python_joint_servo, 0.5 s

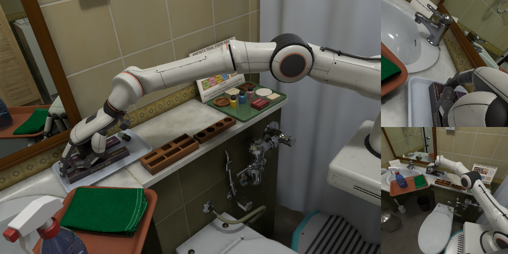R joints -41 62 38 0 42 -26, 706 632 8, 8 10 -99, 63 77 12, 0, tips 46 111 134, 41 156 172, 8 57 91, -14 53 83, -31 54 77. Torso joints 390. Base. Camera -34 878 577, 63 -55 -55, -71 -69 -12
arm.servo_j([-0.721, 1.089, 0.667, 0.005, 0.732, -0.461])
arm.gripper.move(0.000)
arm.move_thumb(0.046, 0.111, 0.134)
arm.move_index(0.041, 0.156, 0.172)
arm.move_middle(0.008, 0.057, 0.091)
arm.move_ring(-0.014, 0.053, 0.083)
arm.move_little(-0.031, 0.054, 0.077)
torso.move(0.390)
base.move(0.000, 0.000, 0.000)

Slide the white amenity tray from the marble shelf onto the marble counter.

arm.servo_j([-0.722, 1.054, 0.686, -0.007, 0.752, -0.459])
arm.move_thumb(0.047, 0.111, 0.134)
arm.move_middle(0.007, 0.057, 0.091)
arm.move_ring(-0.014, 0.053, 0.084)
arm.move_little(-0.031, 0.053, 0.077)
